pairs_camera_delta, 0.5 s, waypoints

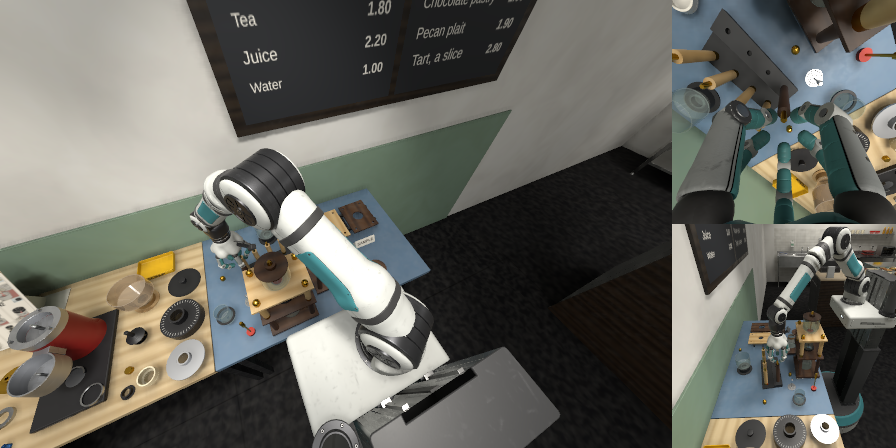R -374 133 852, 0 61 79, -92 32 -24, 37, tips 0 -26 146, 25 -9 147, 16 21 147, -16 22 147, -25 -8 146. Base. Head -25 52. Camera 972, 0 -62 -79

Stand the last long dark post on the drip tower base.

position x=+0 y=+37 z=+47 rotation rx=+0.0 ry=-0.1 rz=+0.0 grip=+1 thumb thumb_x=+0 thumb_y=+0 thumb_z=+0 index index_x=+1 index_y=+0 index_z=+0 middle middle_x=+0 middle_y=+0 middle_z=+0 ring ring_x=+0 ring_y=+0 ring_z=+0 little little_x=+0 little_y=+0 little_z=+0 | base forward=+0 left=+0 turn_left=+0.0
